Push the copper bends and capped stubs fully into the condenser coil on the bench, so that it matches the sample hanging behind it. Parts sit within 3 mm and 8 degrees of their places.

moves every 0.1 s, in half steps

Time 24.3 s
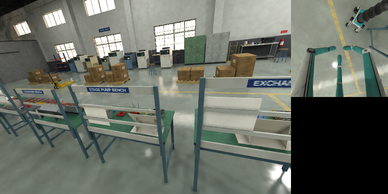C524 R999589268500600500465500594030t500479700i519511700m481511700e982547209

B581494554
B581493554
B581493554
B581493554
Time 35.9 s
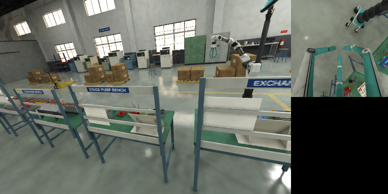C524 R768589786500600500461500408030t500479700i519511700m481511700e854548787

B573497500
B575498500
B577497500
B578497500
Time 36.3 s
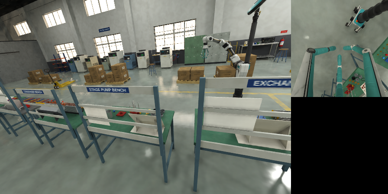C524 R740589799500600500461500408030t500479700i519511700m481511700e827548800

B578497500
B579497500
B580497500
B581497500
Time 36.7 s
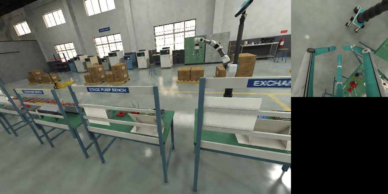C524 R711589812500600500461500408030t500479700i519511700m481511700e797548814

B581497500
B582497500
B581497500
B581497500
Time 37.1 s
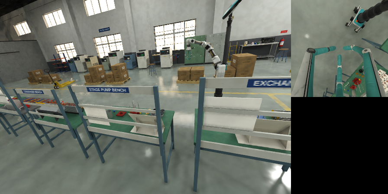C524 R681589827500600500461500408030t500479700i519511700m481511700e767548828

B580497500
B580497500
B579497500
B578497500
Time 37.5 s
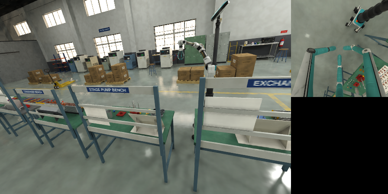C524 R651589840500600500461500408030t500479700i519511700m481511700e737548841

B577498500
B575498500
B573497500
B572497501
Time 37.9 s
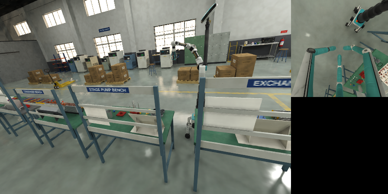C524 R623590853500600500461500408030t500479700i519511700m481511700e709548854

B570497501
B568498500
B565498500
B563498500
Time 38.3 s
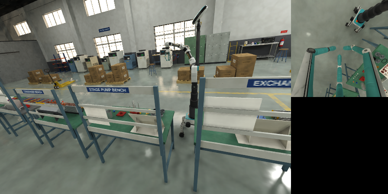C524 R597590865500600500461500408030t500479700i519511700m481511700e684548866

B560497500
B557498500
B554498500
B551498500
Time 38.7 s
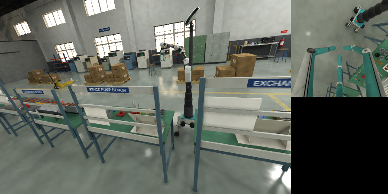C524 R576590875500600500461500408030t500479700i519511700m481511700e662548876

B548498500
B545499500
B542499500
B538498500
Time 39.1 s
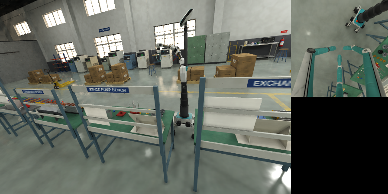C524 R559589883500600500461500408030t500479700i519511700m481511700e645548884

B534498500
B530499500
B527499500
B523499500
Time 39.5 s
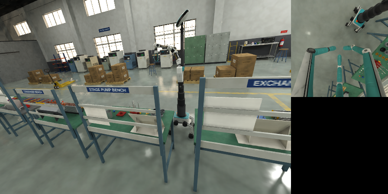C524 R547590889500600500461500408030t500479700i519511700m481511700e633548889

B519499500
B515500500
B511500500
B507500500
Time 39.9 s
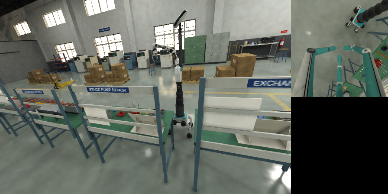C524 R541590891500600500461500408030t500479700i519511700m481511700e627548892

hold
B503500500
B505500500
B509499500
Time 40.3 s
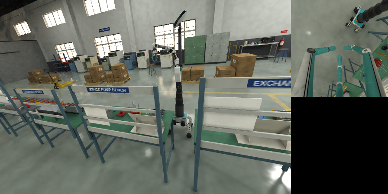C524 R540589892500600500461500408030t500479700i519511700m481511700e626548893

B512499500
B517499500
B521500499
B525499499
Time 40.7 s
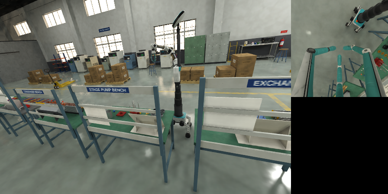C524 R534589895500600500461500408030t500479700i519511700m481511700e620548896

B528499500
B532499500
B536499500
B540498499
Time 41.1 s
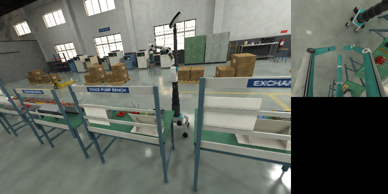C524 R523589900500600500461500408030t500479700i519511700m481511700e608548901

B543498499
B546498500
B550498500
B553498499
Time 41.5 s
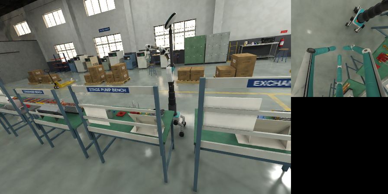C524 R506589908500600500461500408030t500479700i519511700m481511700e592548909

B556498499
B559498500
B562498500
B564498499
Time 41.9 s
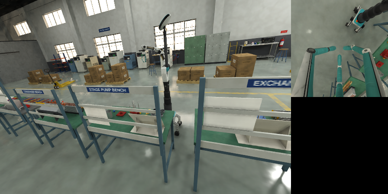C524 R484589918500600500461500408030t500479700i519511700m481511700e570548919

B566497499
B568497499
B571497499
B573498499
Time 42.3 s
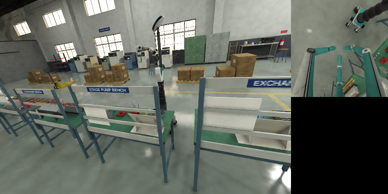C524 R460589931500600500461500408030t500479700i519511700m481511700e546548931

B574497500
B575497500
B577497499
B579497499
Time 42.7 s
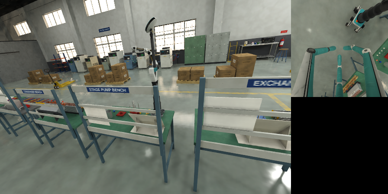C524 R432589944500600500460500408030t500479700i519511700m481511700e518548944

B580497499
B580497499
B580497499
B581497499
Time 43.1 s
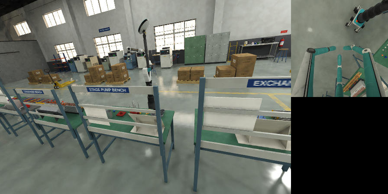C524 R402590958500600500460500408030t500479700i519511700m481511700e489548958

B582497499
B581497499
B581497500
B580497500
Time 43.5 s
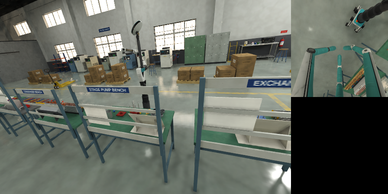C524 R372590973500600500460500408030t500479700i519511700m481511700e459548973

B580497499
B579497499
B578497499
B577497499
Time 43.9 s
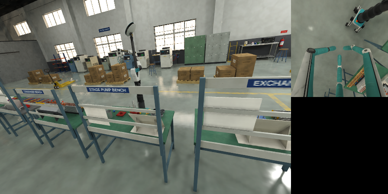C524 R343589987500600500460500408030t500479700i519511700m481511700e430548987

B576497499
B574497499
B572497499
B570497500
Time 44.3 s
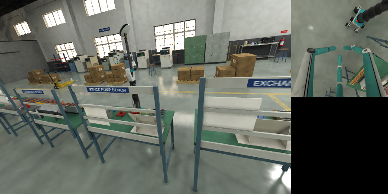C524 R319590999500600500460500409030t500479700i519511700m481511700e403548999

B568498500
B566498499
B563498499
B561497499
